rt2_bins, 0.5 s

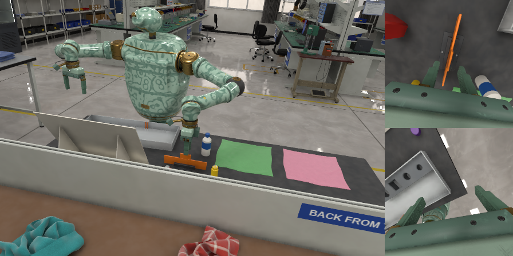R 415 -260 1019, 0 0 -100, -1 -100 0, 110. L 452 437 895, 1 -1 -100, -97 -26 0, 41. Base. Camera 1394 884 1531, -81 -37 -45, -45 89 7

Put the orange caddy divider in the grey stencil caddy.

0 128 128 128 128 128 128 0 129 124 93 128 129 127 160 128 128 128
